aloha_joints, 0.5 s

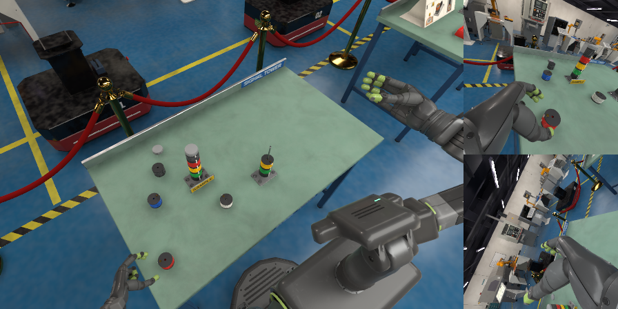R joints 49 115 27 133 -84 66 -20, 291 -266 563, 80 59 7, 59 -77 -26, 96, tips 15 -12 123, 21 106 124, 4 106 125, -13 107 122, -28 104 102. L joints 113 111 -119 109 135 -44 -4, 352 400 87, 7 -78 -62, -100 -9 0, 65, tips 15 -7 125, 24 -87 126, 6 -86 125, -10 -41 66, -21 -39 60. Torso joints 259. Base. Camera 78 272 970, 47 -31 -83, -54 -84 1
[1.965, 1.938, -2.073, 1.907, 2.350, -0.761, -0.076, 0.67, 0.015, -0.007, 0.125, 0.024, -0.087, 0.126, 0.006, -0.086, 0.125, -0.010, -0.041, 0.066, -0.021, -0.039, 0.060, 0.860, 2.010, 0.469, 2.317, -1.473, 1.149, -0.349, 1.00, 0.015, -0.012, 0.123, 0.021, 0.106, 0.124, 0.004, 0.106, 0.125, -0.013, 0.107, 0.122, -0.028, 0.104, 0.102, 0.259, 0.000, 0.000, 0.000]

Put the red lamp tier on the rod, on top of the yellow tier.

[1.967, 1.889, -2.238, 1.959, 2.376, -0.576, -0.154, 0.68, 0.015, -0.007, 0.125, 0.024, -0.087, 0.126, 0.006, -0.086, 0.125, -0.010, -0.041, 0.065, -0.021, -0.039, 0.059, 0.860, 2.010, 0.469, 2.317, -1.473, 1.149, -0.349, 1.00, 0.015, -0.012, 0.123, 0.021, 0.106, 0.124, 0.004, 0.106, 0.125, -0.013, 0.107, 0.122, -0.028, 0.104, 0.102, 0.259, 0.000, 0.000, 0.000]
